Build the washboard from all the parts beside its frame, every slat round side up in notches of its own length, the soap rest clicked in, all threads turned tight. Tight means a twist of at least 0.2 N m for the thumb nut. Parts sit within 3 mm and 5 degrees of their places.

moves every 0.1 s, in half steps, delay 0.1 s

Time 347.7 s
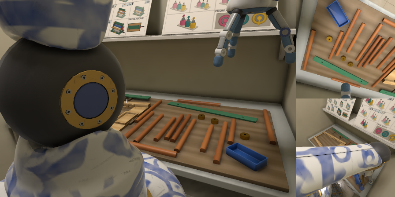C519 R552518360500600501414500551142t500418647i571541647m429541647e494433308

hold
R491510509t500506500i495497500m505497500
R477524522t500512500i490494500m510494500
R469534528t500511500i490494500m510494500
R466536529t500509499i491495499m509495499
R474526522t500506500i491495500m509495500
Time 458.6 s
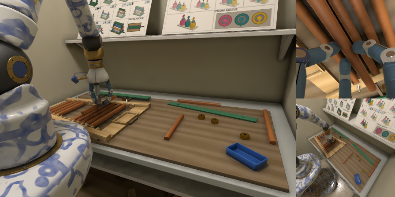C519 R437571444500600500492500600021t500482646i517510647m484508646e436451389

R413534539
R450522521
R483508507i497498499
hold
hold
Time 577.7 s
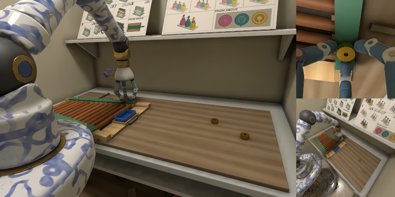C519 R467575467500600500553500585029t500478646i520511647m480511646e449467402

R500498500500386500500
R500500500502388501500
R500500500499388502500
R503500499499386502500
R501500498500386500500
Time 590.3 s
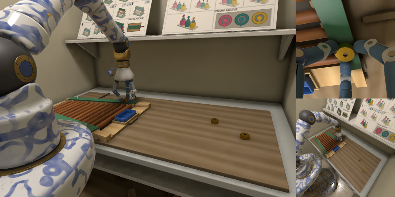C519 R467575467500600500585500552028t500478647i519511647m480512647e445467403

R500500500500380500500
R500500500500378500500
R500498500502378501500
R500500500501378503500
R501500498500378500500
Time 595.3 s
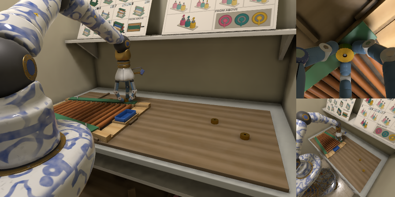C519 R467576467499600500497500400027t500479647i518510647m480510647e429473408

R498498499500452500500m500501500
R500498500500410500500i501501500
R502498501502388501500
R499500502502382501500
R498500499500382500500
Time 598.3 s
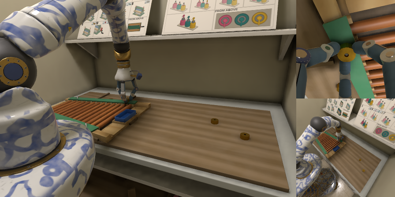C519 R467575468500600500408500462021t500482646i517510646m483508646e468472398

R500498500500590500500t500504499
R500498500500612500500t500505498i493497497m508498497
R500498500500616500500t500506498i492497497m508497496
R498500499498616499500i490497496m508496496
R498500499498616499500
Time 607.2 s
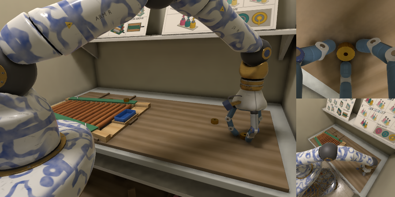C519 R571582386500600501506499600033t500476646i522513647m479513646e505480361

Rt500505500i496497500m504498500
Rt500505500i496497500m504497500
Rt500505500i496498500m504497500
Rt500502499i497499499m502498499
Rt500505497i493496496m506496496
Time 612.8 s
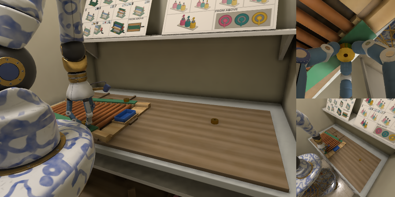C519 R438575406500600500467500406021t500482646i517509646m484510646e454442370

R500500500500550500500
R500500500500600500500
R500498500499620497500t500506497m506494497
R500498500499622497500
R500498500500622500500
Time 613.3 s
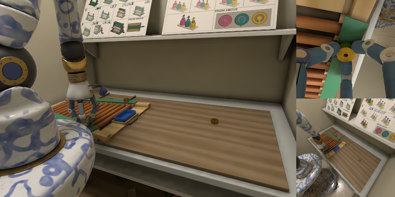C519 R438575406500600500421500438021t500482646i517509646m484511646e449440370

R500498500502622501500
R501500498500622500500
R499498497500622500500i492497497m505493497
R500498500500622500500
R500498500500622500500
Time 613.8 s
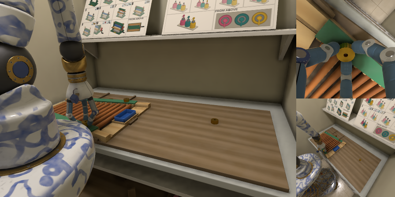C519 R437575406500600501410500544021t500482646i517509646m484510646e441439371

R500498500500622500500
R500500500500620500500
R498498499500622500500
R498498499500622500500
R501500498500620500500
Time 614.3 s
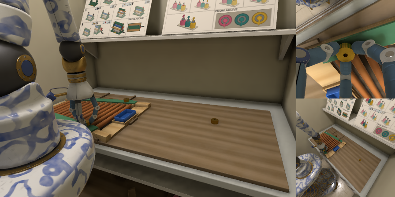C519 R437575406500600501512499599021t500482646i516509646m483510646e433439371

R501498498500622500500
R498498499500622500500
R498498499500622500500
R501498498500620500500
R501500498500620500500
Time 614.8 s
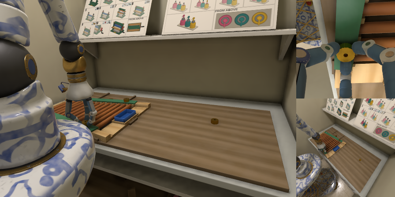C519 R437575406500600501590500543021t500482646i516510646m483510646e427439372

R498498499500620500500
R498498499498620499500t500505498i495497498m504496498
R498500499498622499500t500502499i498499499m501498499
R500500500501614498500t500499500i501500500m499500500
R500498500501572498500t500498500i501501500m498500500
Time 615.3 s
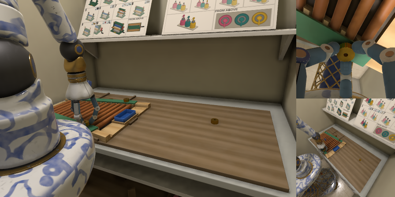C519 R437575406499600500572500430022t500482646i517509647m483511646e418441373

R500498500500528500500t500498500i501501500m498500500
Ri501501500
Rt500499500
R500500500500490500500
R500500500500450500500t500499500
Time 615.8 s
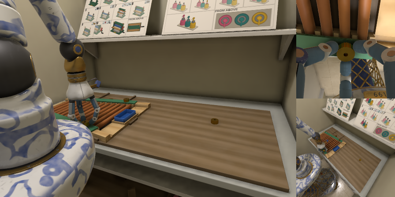C519 R437575406499600500555500417027t500479646i519511647m481511646e417441373

R500500500500408500500t500499500
R500500500500386500500t500499500
R501500498500380500500m499501500
R501498498500382500500t500499500i501501500
R500498500500382500500
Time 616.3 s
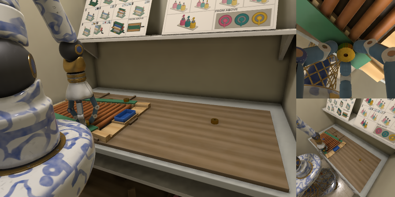C519 R437575406500600500599500490028t500478646i519511647m481511646e424440372

R500500500499380502500
R500500500499380502500
R502498501500382500500
R500498500500382500500
R500500500500382500500e519500499
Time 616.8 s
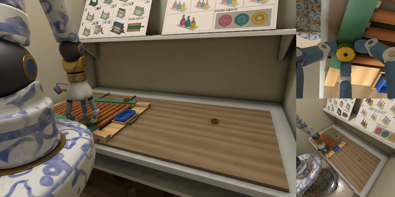C519 R437575406500600501554499584030t500477646i520511647m480512646e432439371

R501500498499382502500
R501500498498382499500
R502500501500382500500
R500500500500382500500
R500500500500382500500
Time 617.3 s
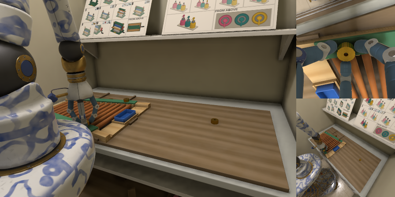C519 R437575406500600501451499587030t500477646i520511647m480512646e438439371

R500500500500380500500
R502500501498380499500
R502500501498382499500
R500500500500382500500
R500498500499382502500
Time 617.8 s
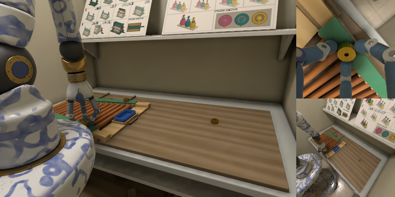C519 R438575406501600500400501496030t500477646i520511647m480512646e445440371

R500498500499382502500t500502500i497498500m502499500
R500500500500382500500t500504500i495497500m504498500
R500500500500390500500t500504500
R500500500500430500500t500504500m504497500
R502500501500474500500t500500501i498499499m500499500
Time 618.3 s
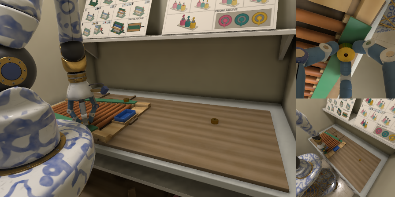C519 R438575406500600500446500416024t500480646i517510647m483510647e452441370

R500500500t500503498i494497497m505497497
Rt500504498i493495497m507497497
R500500500500510500500
R500500500500550500500i494496497
R500500500500594500500
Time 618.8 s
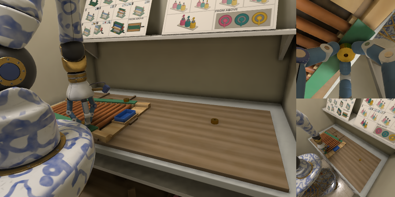C519 R438575406500600500454500411022t500481646i516509647m483509646e453441370

R500500500500618500500i492498497m507496497
R500500500500622500500t500505498i491498496m507495496
R500498500501622498500i490498496m507494496
R500498500501622498500
R500500500500622500500
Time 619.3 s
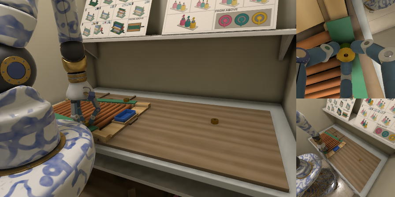C519 R438575406500600500400500491021t500482646i517508647m484511646e446440371

R500500500500622500500m507494496
R499500502500622500500i490499496
R499500502500622500500
R502498501500622500500
R502498501501622498500
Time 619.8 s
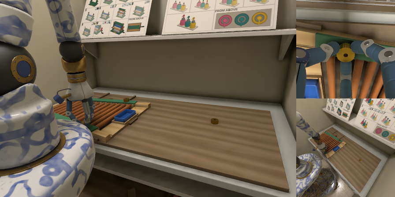C519 R437575406500600500448500586021t500482646i516508647m484510646e438439371

R500500500501622498500
R500500500500622500500
R500500500500620500500
R500498500500620500500i490500496m507493496e465502501
R501498498500622500500
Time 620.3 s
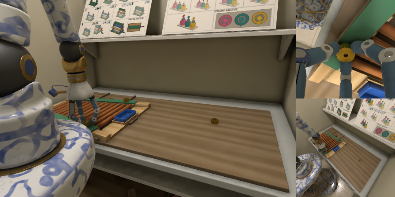C519 R437575406500600500563500578021t500482646i516508646m483510646e429439372

R501500498501622498500
R501500498501620498500
R501500498500620500500
R501500498500622500500
R499500497500622500500
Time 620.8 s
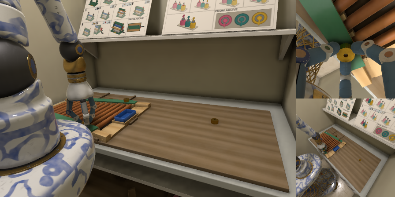C519 R437576406499600500597501477021t500482646i516509646m483509646e421441373

R499500497500620500500
R499500497498620499500t500504498i493499497m506496497
R499500497498622499500t500501499i498500499m502499499
R499500497500614500500t500499500i500501500m499500500
R499500497500572500500i501501500m498500500
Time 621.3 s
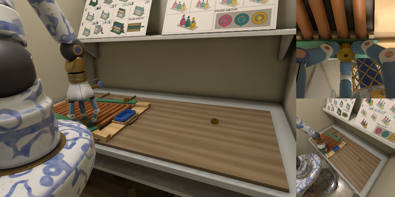C519 R437576406499600500522500402022t500481646i517509646m483510646e412443374

Rt500498500i501502500m498500500
Rm498501500
hold
R500500500500492500500m499500500
R500498500500450500500m501500500
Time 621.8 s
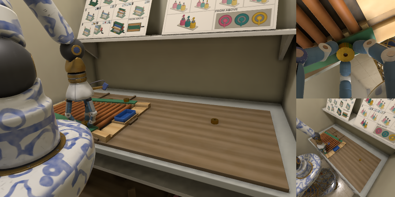C519 R437576406499600500502500400027t500479646i518510647m480511646e411443374

R500498500500406500500m501500500
R500500500500382500500
R500500500500378500500
R502498501500378500500t500499500i501500500
R500498500500378500500i501500500m499500500
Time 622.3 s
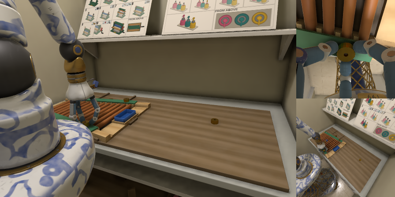C519 R437576406500600500572500431026t500479646i518511647m481511646e418441373

R500500500500378500500
R500500500500378500500
R500498500500378500500
R501498498499380502500
R501500498499378502500t500499501
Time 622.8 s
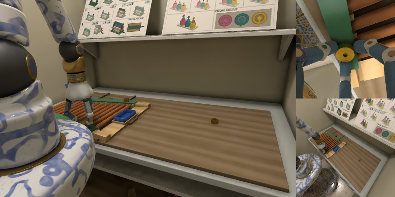C519 R437575406500600501589499545028t500478646i519511647m480511646e428439372

R502500501500378500500
R500500500500380500500m500501500
R500500500500380500500
R500500500498378499500
R500498500498378499500
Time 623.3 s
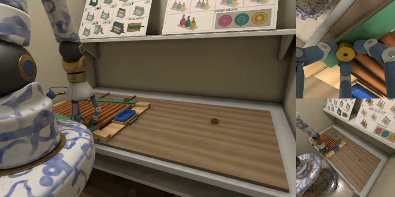C519 R437575406500600501499499600029t500477647i519511647m480511646e435439371

R500498500500380500500
R502500501500380500500
R500500500500378500500
R500500500498378499500
R501500498498378499500
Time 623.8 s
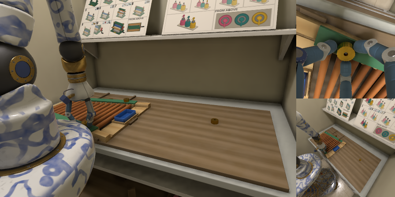C519 R437575406500600501409500542029t500477647i519511647m480512646e443439371

R500500500500378500500e524504497
R500500500500380500500
R500498500500380500500t500504500i497499500m502499500
R500498500500380500500t500506500i495498500m504498500
R502500501500386500500t500506500
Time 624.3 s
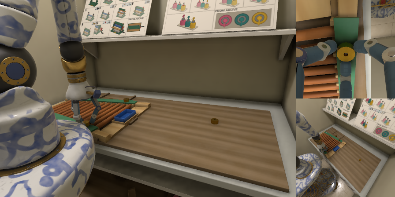C519 R438575406500600501422501437027t500479647i518511647m481511646e450441370

R500500500500428500500t500506499i500500499m504497500
R500500500500472500500t500503499i498498499m502499500
Rt500505497i493495496m506497497
Rt500506497i492494496m507497496
Rt500505497i493495497m506498497
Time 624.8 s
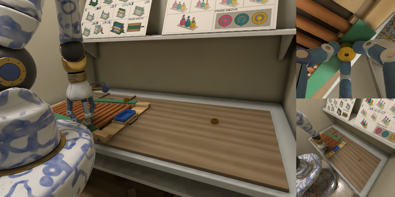C519 R438575406500600501456501410022t500482647i516510647m483509647e453441370

Rt500505498
R500498500500528500500
R500498500500576500500
R498500499500608500500
R498500499500620500500t500506498i492497497m507497497
R500500500500622500500t500507497i491497496m507496497
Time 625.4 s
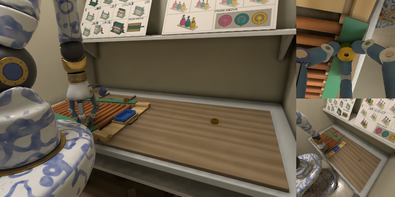C519 R438575406500600501420501439021t500482647i517509647m484510646e449441370

R500500500500622500500i490497496
R500500500502622501500m507495497
R498498499502622501500
R498498499500622500500i490497496
R499500502500622500500
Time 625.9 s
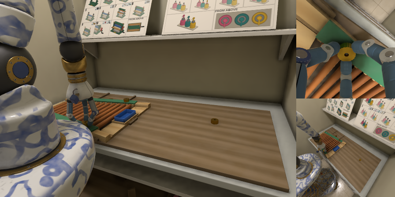C519 R438575406500600501416500554021t500482647i517509647m484510646e440439371

R499500502500622500500
R499500502500620500500
R499500502502622501500
R499500502502622501500i490498496m507495496
R501500503500622500500
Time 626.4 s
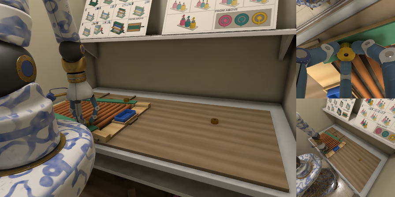C519 R437575406500600501512499599021t500482647i516509647m484510646e433439371

R501500503500622500500
R501500503500620500500
R502500501500622500500
R502500501500622500500
R502500501501622498500
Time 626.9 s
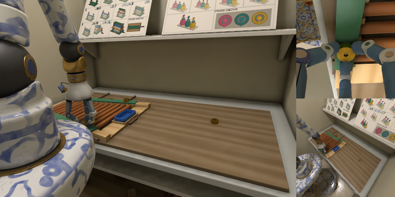C519 R437575406500600500595500532021t500482647i516509646m483509646e426440372

R502500501501620498500
R500500500500620500500e461506504
R503500499500622500500
R501500498500622500500
R501500498501620498500t500504498i495499498m505498498
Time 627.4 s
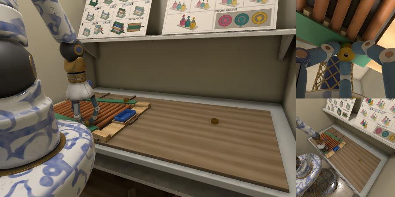C519 R437576406499600500578501437021t500482647i516509646m483509646e419441373

R501500498500622500500t500499500i500499500m501500500
R500500500500596500500i501501500m499500500
R500500500500546500500t500498500i501501500m498501500
Rt500498500i501502500m497501500
Rt500498500i501502500
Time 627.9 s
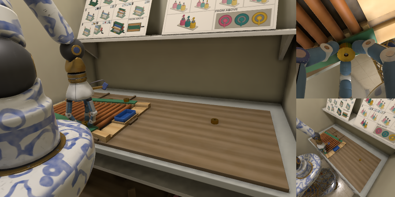C519 R437576406499600501501501400025t500480647i518510647m482510646e411443374

hold
R500498500500474500500t500498500m500499500
R500498500500426500500i501500500m501500500
R501500498500392500500t500499500
R501500498500380500500m500501500
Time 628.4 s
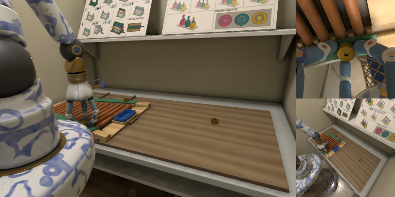C519 R437576406499600500545501411029t500477647i519511647m481511646e415442373

R500500500500378500500
R500500500500378500500
R500498500500378500500
R501498498498380499500
R500498500500380500500
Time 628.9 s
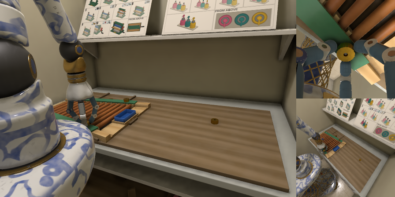C519 R437575406500600500600500502029t500477647i520511647m480511646e424440372

R500500500500378500500
R501500498500378500500
R500500500500380500500
R500500500498378499500
R500500500498378499500
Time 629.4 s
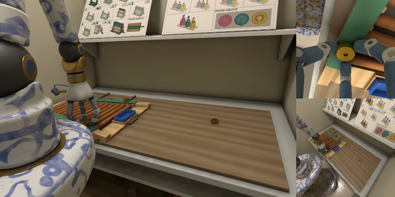C519 R437575406501600501542499591029t500477647i520511647m480511646e431439372

R500500500499378502500
R501500498499380502500
R503500499498380499500
R500498500498378499500
R500498500500380500500
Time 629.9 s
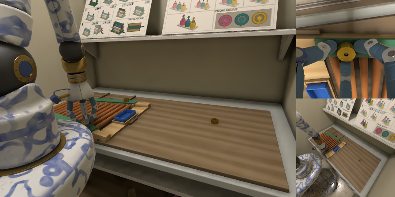C519 R437575406501600500436500577029t500477647i520511647m480511646e439439371

R502500501500380500500
R500500500500380500500
R499500502500380500500
R500500500500378500500e523504499
R500500500498378499500
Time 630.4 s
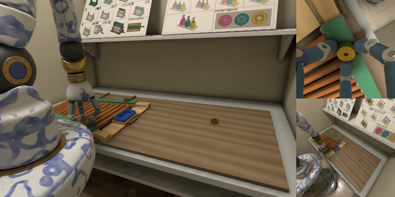C519 R438575406500600501403501477029t500477647i520511647m480511646e446440370

R500500500498380499500t500506500i495497500m504498500
R500500500500378500500
R500500500500406500500t500506500i495497500m504498500
R500500500500452500500t500502499i498499499m501500500
Rt500505498i495497497m505498498
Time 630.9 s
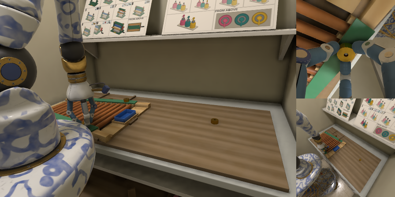C519 R438575406501600501454501411023t500481648i517510648m482510647e452441370

Rt500508496i491493494m510496495
Rt500506498i494495497m507497497
R500498500500528500500
R500498500500574500500t500505498
R501498498500608500500
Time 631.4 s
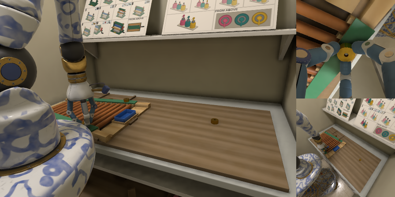C519 R438576406501600500436501424021t500482647i517509647m483510646e451441371

R501498498502620501500
R498500499502622501500t500506497i491496496m506496497
R498500499500622500500t500507497m507495497
R500498500500622500500i490496495m507495496
R500498500500622500500i490496496
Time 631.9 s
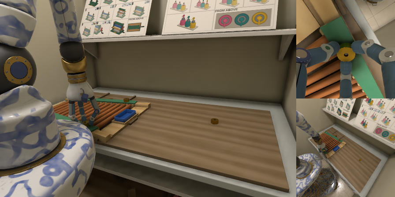C519 R438576406500600501403500524021t500482647i517509647m484510646e443440371

R500498500500622500500
R500498500500622500500
R500498500502622501500
R500498500502622501500
R500498500500622500500
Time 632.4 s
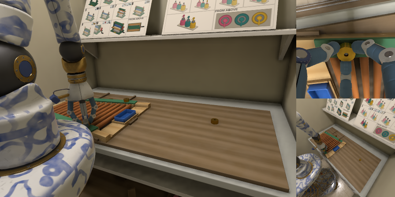C519 R437576406500600501479499598021t500482647i517509647m484510646e436439371

R499500502500622500500
R499500502500620500500
R500498500500622500500
R500498500501622498500
R502500501501622498500
